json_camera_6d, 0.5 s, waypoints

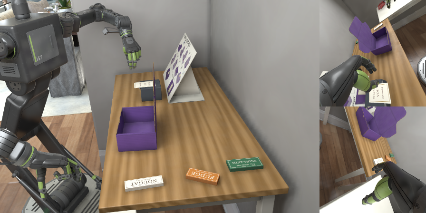R -294 236 893, 22 93 30, 73 -36 59, 90, tips 15 -6 125, 23 99 126, 7 99 126, -10 40 67, -21 39 59. L -147 -211 1536, 7 89 45, -40 -39 83, 26, tips 15 -27 124, 23 -67 125, 7 -68 126, -10 -40 66, -21 -38 59. Base. Camera 701, -6 -89 -45
{"right": {"position": [-0.294, 0.236, 0.893], "rotation": [-0.651, -0.092, 0.753, 0.727, -0.358, 0.586], "gripper": 0.090, "thumb": [0.015, -0.006, 0.125], "index": [0.023, 0.099, 0.126], "middle": [0.007, 0.099, 0.126], "ring": [-0.010, 0.040, 0.067], "little": [-0.021, 0.039, 0.059]}, "left": {"position": [-0.147, -0.211, 1.536], "rotation": [-0.912, 0.240, -0.332, -0.404, -0.390, 0.827], "gripper": 0.026, "thumb": [0.015, -0.027, 0.124], "index": [0.023, -0.067, 0.125], "middle": [0.007, -0.068, 0.126], "ring": [-0.010, -0.040, 0.066], "little": [-0.021, -0.038, 0.059]}, "base": [0.000, 0.000, 0.000]}

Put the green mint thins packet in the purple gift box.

{"right": {"position": [-0.295, 0.234, 0.894], "rotation": [-0.651, -0.090, 0.753, 0.727, -0.357, 0.586], "gripper": 0.090, "thumb": [0.015, -0.006, 0.125], "index": [0.023, 0.099, 0.126], "middle": [0.007, 0.099, 0.126], "ring": [-0.010, 0.040, 0.066], "little": [-0.021, 0.039, 0.059]}, "left": {"position": [-0.148, -0.212, 1.538], "rotation": [-0.912, 0.239, -0.333, -0.404, -0.388, 0.829], "gripper": 0.025, "thumb": [0.014, -0.027, 0.124], "index": [0.023, -0.067, 0.125], "middle": [0.007, -0.068, 0.126], "ring": [-0.010, -0.041, 0.065], "little": [-0.021, -0.038, 0.059]}, "base": [0.017, -0.035, 0.095]}
